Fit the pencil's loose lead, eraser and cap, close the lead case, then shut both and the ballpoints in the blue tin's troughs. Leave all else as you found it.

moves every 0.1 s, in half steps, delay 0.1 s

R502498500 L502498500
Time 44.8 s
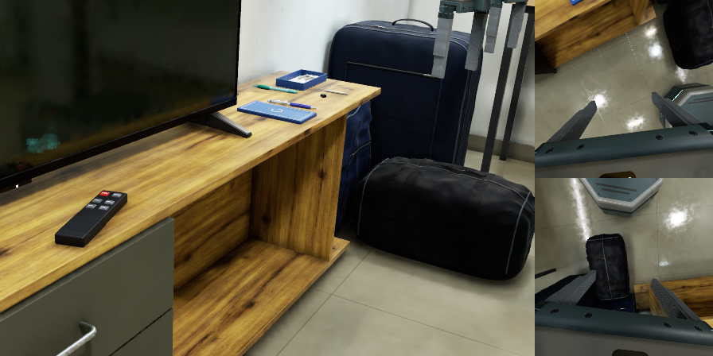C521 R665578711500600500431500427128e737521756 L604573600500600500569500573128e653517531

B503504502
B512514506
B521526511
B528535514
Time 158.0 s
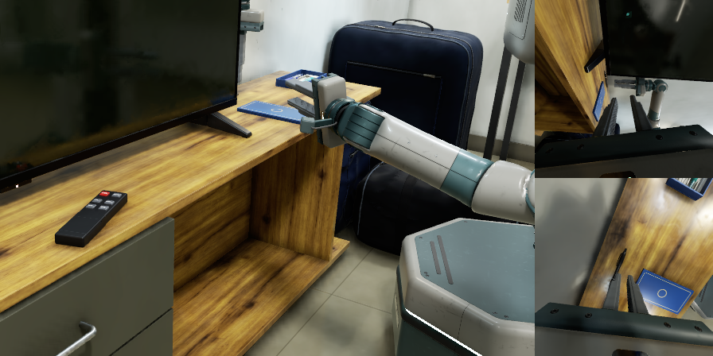C521 R485602666500600500597499476015e558529711 L519586592453500589481402491030e618593480

R472538498500538502500
R482524500502524502500
hold
hold
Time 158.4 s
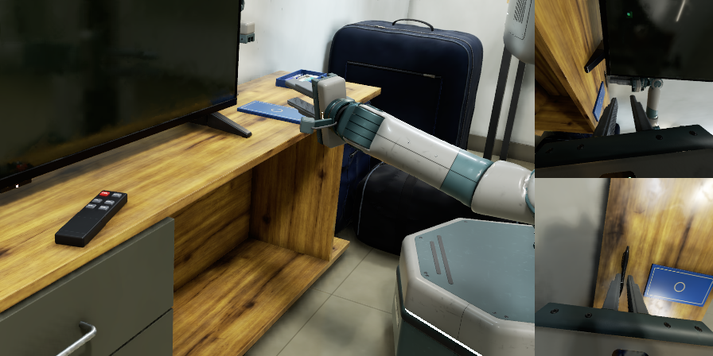C521 R481608665500600500590500457015e557533704 L519586592453500589481402491030e618593480

hold
hold
R502514500
R500528500498500500500
R500536500
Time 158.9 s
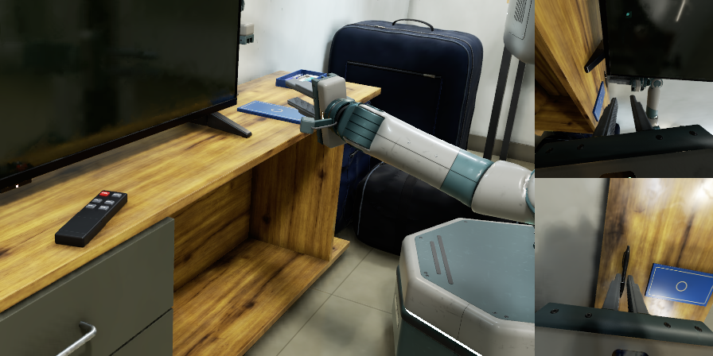C521 R480608665500600500590500456015e556533704 L519586592454500589481402490030e618593480

R500532502
R502520502500502500500
hold
hold
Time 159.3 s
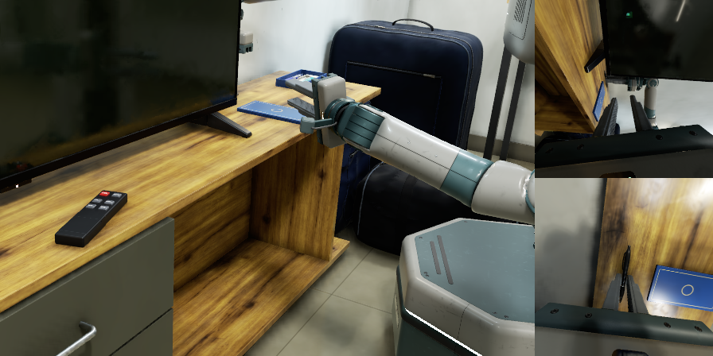C521 R480614665500600500590500456015e557536702 L519586592453500589481402491030e618593480

hold
R502498500500500500485
hold
hold
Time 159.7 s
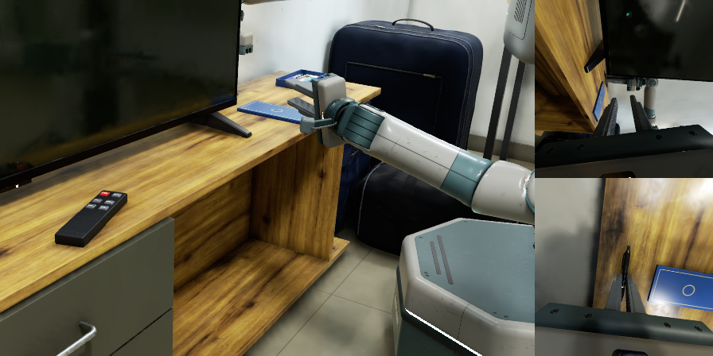C521 R480614665500600500590500456009e557537702 L519586592454500589481402491030e618593480

hold
R502494500
R502470500
R504444506
R525432534e514464553
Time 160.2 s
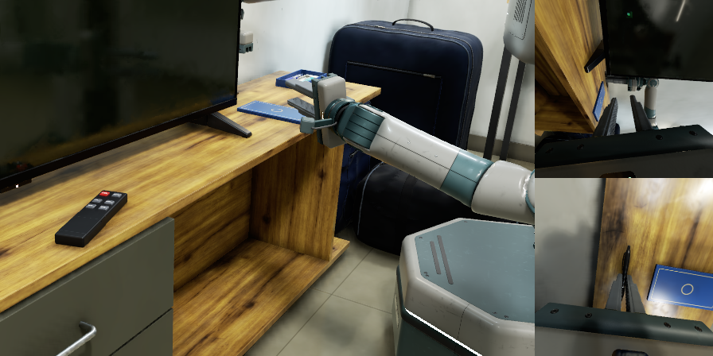C521 R480612665500600500590500456009e556536702 L519586592454500589481402490030e618593480

R552438566e534468592
R576458598e557478624
R592476617
R599488626498502498500
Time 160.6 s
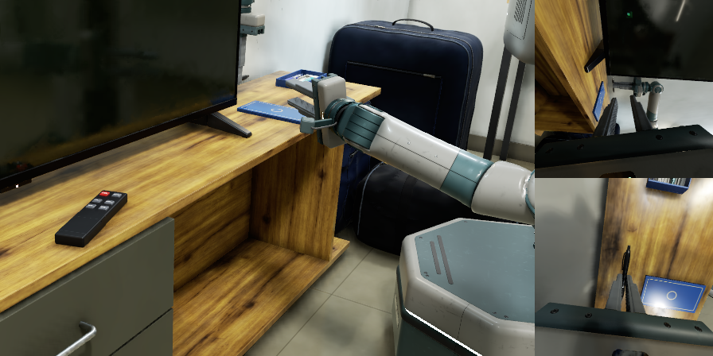C521 R488603676499600500590501456009e561531715 L519586592454500589481402490030e618593480

R601492628
R603494630
R603494630
R603494630500502498500e607490601
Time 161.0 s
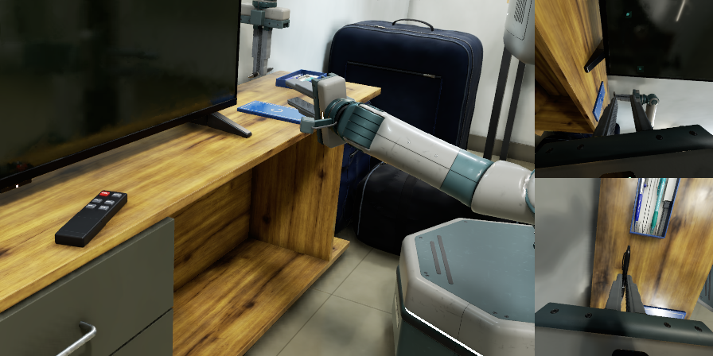C521 R504602697499600500589501455009e576530738 L519586592454500589481402491030e618593480

R601496628e610486593
R599498624e609484583
R592504617
R574518594
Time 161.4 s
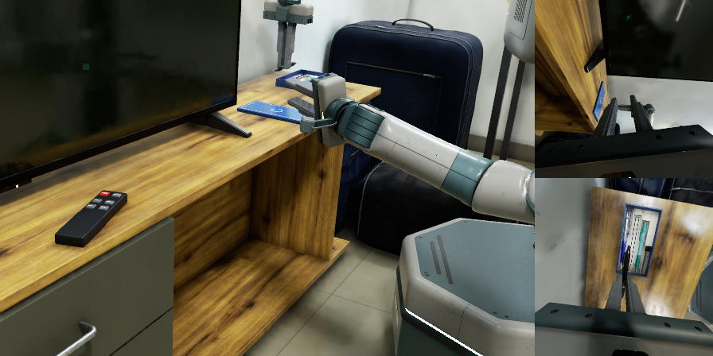C521 R521601718499600499589500454009e595528754 L519586592454500589481402491030e618593480

R554532568
R531530538
hold
R504504506
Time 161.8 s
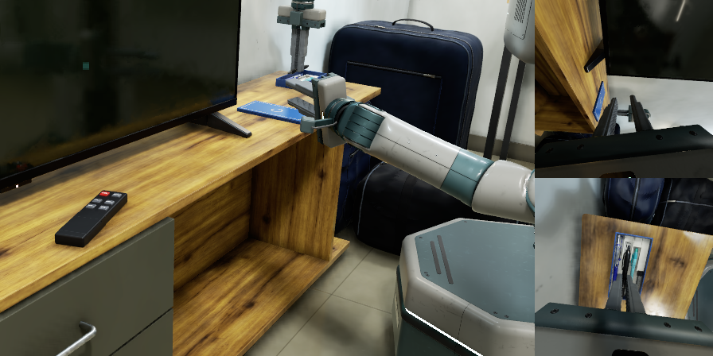C521 R529606729500600499589500454009e607529761 L519586592454500589481402491030e618593480

hold
hold
R502498500
hold
hold
R502498498
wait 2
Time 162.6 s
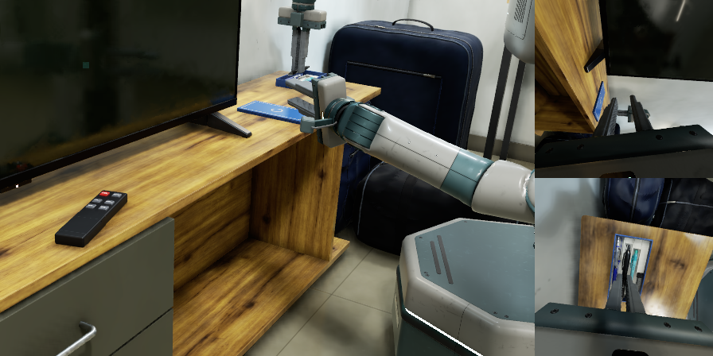C521 R529606729500600499589500454009e608529762 L519586592454500589481402491030e618593480

R502512498
R502526500
R502534500
R502530500
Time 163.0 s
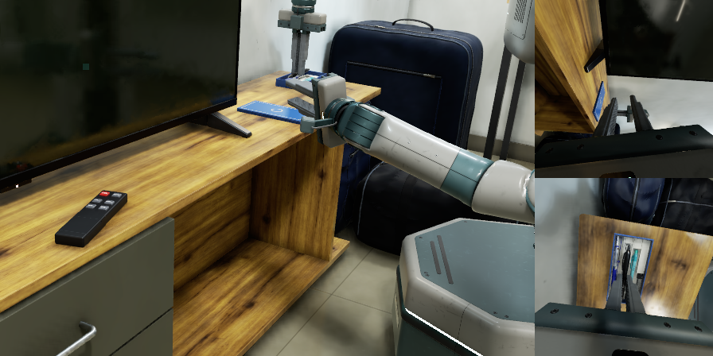C521 R529609729500600500589500454009e607530762 L519586592454500589481402491030e618593480

R502518500
hold
hold
hold
R500500500500500500510
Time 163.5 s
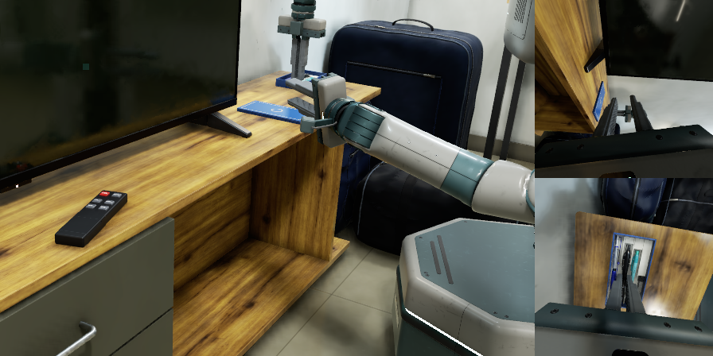C521 R529612729500600499589500454009e607531761 L519586592454500589481402491030e618593480

R500498500500500500504
R502488498
R502472498
R502454500
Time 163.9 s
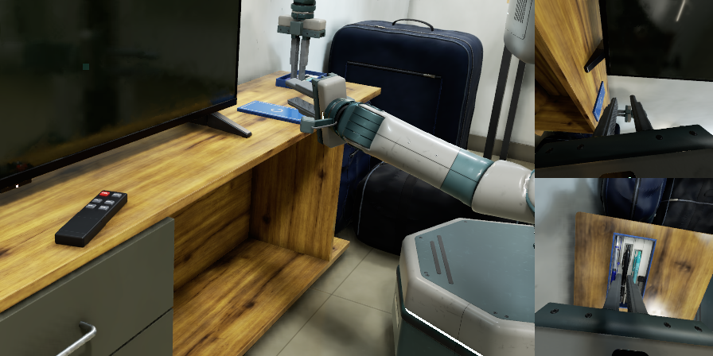C521 R529612729500600499589500454013e607531761 L519586592454500589481402491030e618593480

R502446500
R500454500
hold
hold
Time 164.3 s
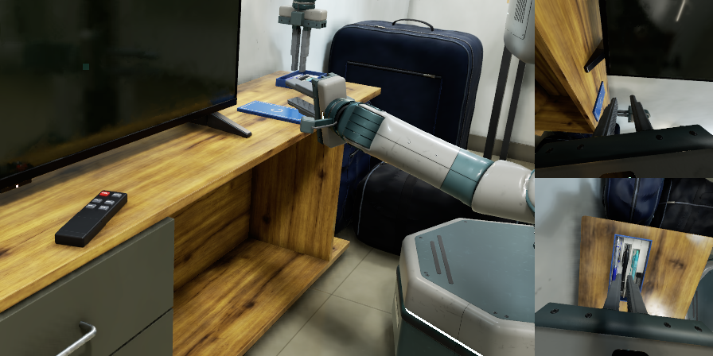C521 R529605729500600499589500454013e608529762 L519586592454500589481402491030e618593480

hold
hold
R498498474500486500540
R491496445502470500540
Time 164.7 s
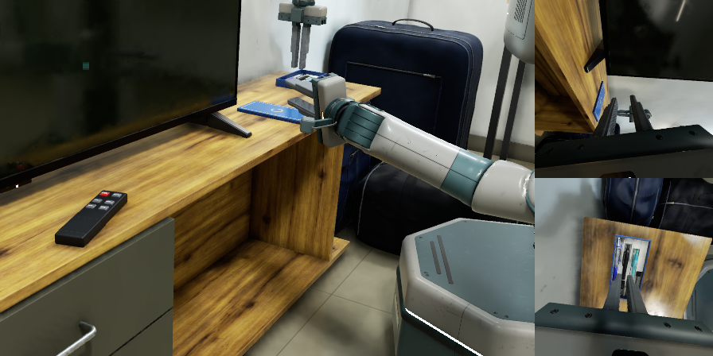C521 R529603729500600499589500454013e608528762 L519586592454500589481402491030e618593480

R484496407502448500540e449502472
R478496379500432500540e430502460
R475496364500422500540
R474496356500418500521
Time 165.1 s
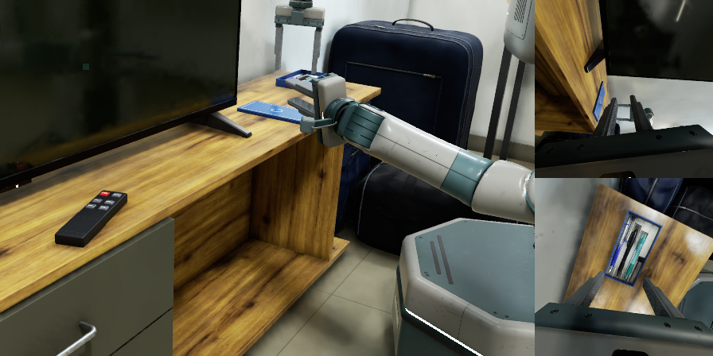C521 R526603714500600500598500482101e601529758 L519586592453500589481402491030e618593480

R474498352500416500500
R473496350500414500500
R473496350500414502500
R474496352500414502500e413500415
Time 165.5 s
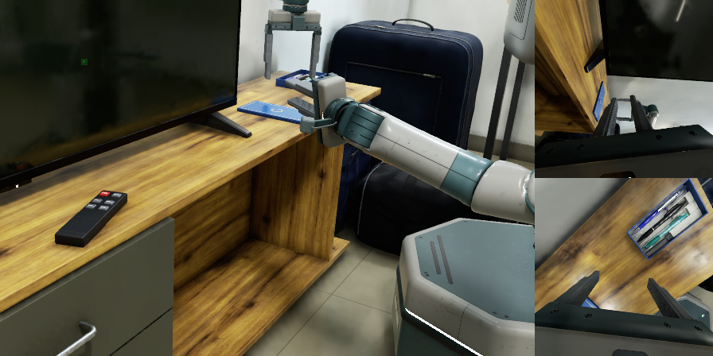C521 R522603690501600500595499531112e587530748 L519586592453500589481402491030e617593480

R474496352498414500500
R474498354500416500500
R474502358500420500500
R477508367500430500500
